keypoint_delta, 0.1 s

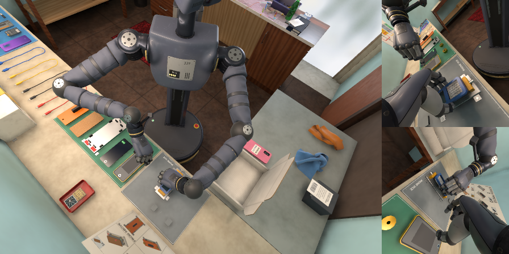R -116 866 300, -27 91 -32, 76 0 -65, 31, tips 15 15 124, 15 79 125, 7 44 74, -10 40 66, -21 39 59. L 28 913 215, -4 100 -4, 76 0 -65, 44, tips 14 -17 125, 21 -75 125, 4 -76 125, -13 -75 122, -27 -71 109. Base. Camera 958, 11 87 49, 99 -13 0

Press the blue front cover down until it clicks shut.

R500500500497500503504500497t500500500i500500500m500500500r500500500l500500500 L506504504479500502502498483t502488498i499505500m500505498r500502500l500500500 B500500500
